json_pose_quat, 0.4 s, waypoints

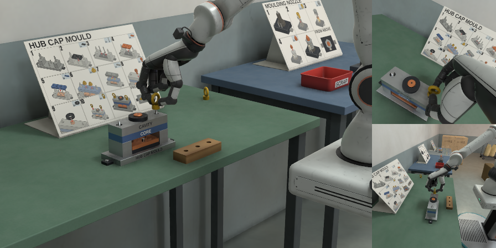R 598 207 118, -1 23 -97, 100 4 0, 5, tips 24 47 155, 26 82 157, 9 64 89, -14 61 80, -31 60 72. Base. Camera -550 1365 608, 63 -71 -32, -75 -67 -1
{"arm": {"position": [0.598, 0.207, 0.118], "rotation": [0.083, -0.689, -0.716, -0.081], "gripper": 0.005, "thumb": [0.024, 0.047, 0.155], "index": [0.026, 0.082, 0.157], "middle": [0.009, 0.064, 0.089], "ring": [-0.014, 0.061, 0.080], "little": [-0.031, 0.060, 0.072]}, "base": [0.000, 0.000, 0.000]}

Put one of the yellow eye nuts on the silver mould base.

{"arm": {"position": [0.598, 0.206, 0.114], "gripper": 0.001, "thumb": [0.025, 0.053, 0.153], "index": [0.027, 0.076, 0.154], "middle": [0.009, 0.063, 0.089], "ring": [-0.014, 0.062, 0.079]}}
